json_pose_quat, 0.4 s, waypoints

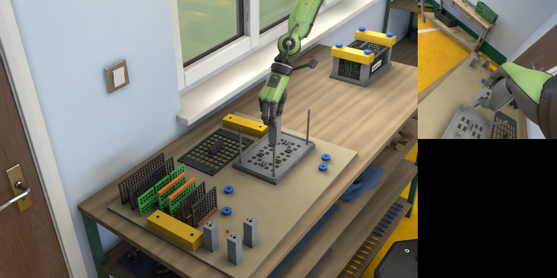R 484 -501 244, 0 1 -100, 100 5 0, 22, tips 14 28 124, 24 64 126, 6 65 125, -10 43 56. Base. Camera 1575 196 1037, -62 -55 -55, -63 77 -6
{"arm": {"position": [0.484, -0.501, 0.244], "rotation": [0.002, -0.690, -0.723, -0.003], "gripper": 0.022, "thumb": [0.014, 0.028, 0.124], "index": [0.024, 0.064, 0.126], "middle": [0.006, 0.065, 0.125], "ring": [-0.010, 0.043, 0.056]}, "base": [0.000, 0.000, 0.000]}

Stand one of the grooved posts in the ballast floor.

{"arm": {"position": [0.484, -0.502, 0.212], "rotation": [0.002, -0.690, -0.724, -0.004], "gripper": 0.007, "thumb": [0.016, 0.049, 0.117], "index": [0.022, 0.053, 0.122], "middle": [0.006, 0.056, 0.122]}}
